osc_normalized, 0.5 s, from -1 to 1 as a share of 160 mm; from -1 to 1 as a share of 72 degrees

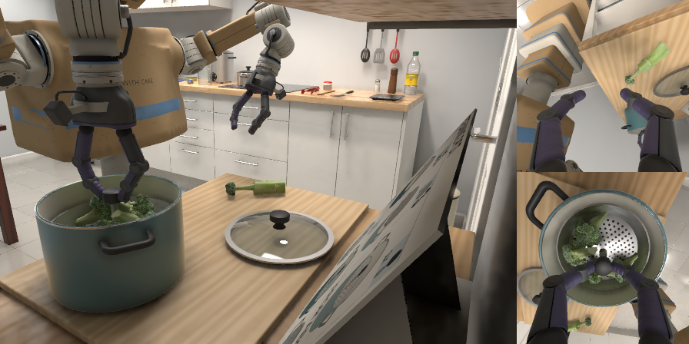R 441 -341 144, 0 0 -100, -97 -25 0, 21, tips 0 -19 145, 0 19 145. L 353 117 149, -14 -47 -87, 96 -29 0, 52, tips 0 35 146, 0 -34 147. Base. Camera 870 -644 341, -50 80 -32, 85 53 2

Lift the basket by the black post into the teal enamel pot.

[-0.003, -0.002, -0.191, 0.000, 0.000, 0.000, 0.91, 0.000, 0.000, 0.000, 0.000, 0.000, 0.000, 0.000, 0.000, 0.000, 0.000, 0.000, 0.000, 0.17, 0.000, 0.000, 0.000, 0.000, 0.000, 0.000, 0.000, 0.000, 0.000]
